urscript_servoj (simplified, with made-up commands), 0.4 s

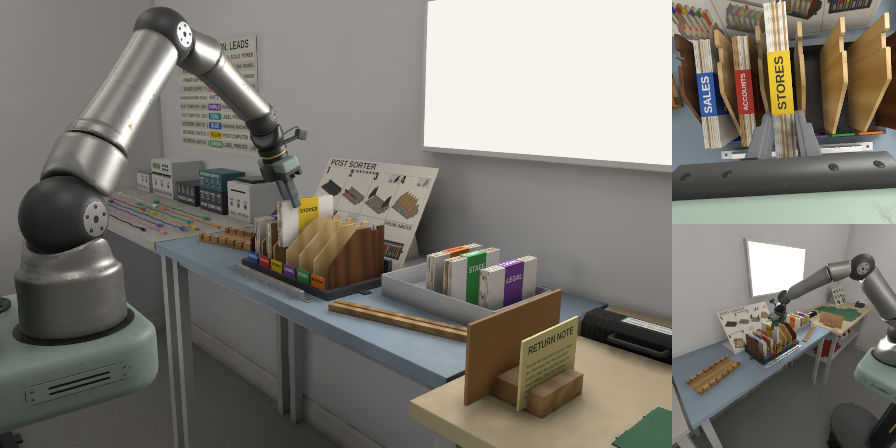R joints -35 39 -5 82 -11 40 37, 631 319 991, 38 2 -93, 4 -100 0, 22. Torso joints 526. Base. Camera -140 -875 1238, 59 78 -21, 80 -61 0
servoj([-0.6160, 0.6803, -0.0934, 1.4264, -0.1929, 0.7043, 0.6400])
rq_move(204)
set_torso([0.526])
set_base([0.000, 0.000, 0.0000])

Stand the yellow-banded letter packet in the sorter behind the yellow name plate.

servoj([-0.6179, 0.7122, -0.0979, 1.4454, -0.1960, 0.6557, 0.6500])
rq_move(255)
